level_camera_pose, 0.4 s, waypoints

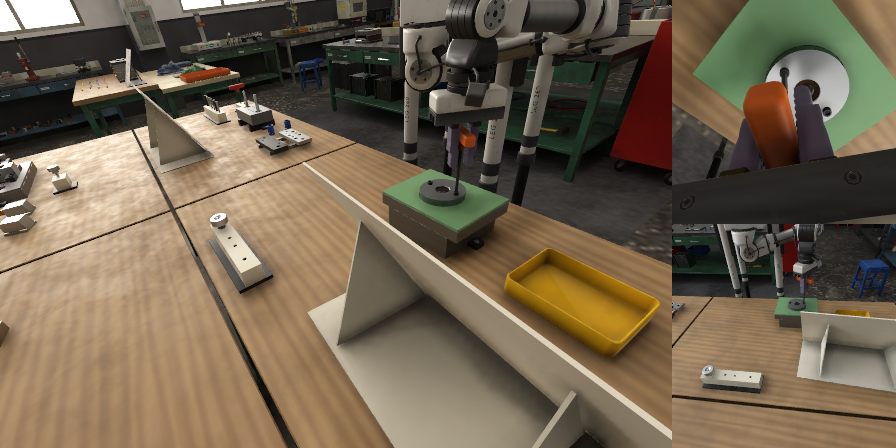R 199 261 555, 0 100 -1, -100 0 -2, 17. Base. Camera 429, -6 56 83, 99 11 0
R550565389500600499400500498017 B500500500

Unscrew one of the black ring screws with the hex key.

R550565389501600500445500416000
